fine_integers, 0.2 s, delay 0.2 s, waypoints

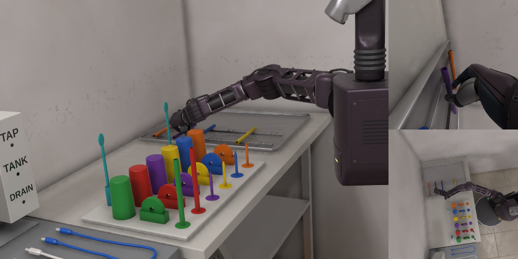R 591 -592 21, -6 -70 -72, 91 -33 25, 2, tips 12 27 104, 14 47 106, 5 36 60, -9 34 53, -18 33 48. Base. Camera 245 1124 555, 17 -94 -29, -99 -15 -9
59122,-59198,2137,20758,13142,-6018,170,1244,2745,10428,1374,4702,10561,524,3648,5984,-859,3371,5312,-1782,3292,4824,0,0,0

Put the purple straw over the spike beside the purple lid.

59074,-59024,3247,20810,13305,-5975,0,1410,3484,10214,1474,3902,10261,526,3654,5560,-857,3368,5089,-1682,3292,4624,-5,-20,-2
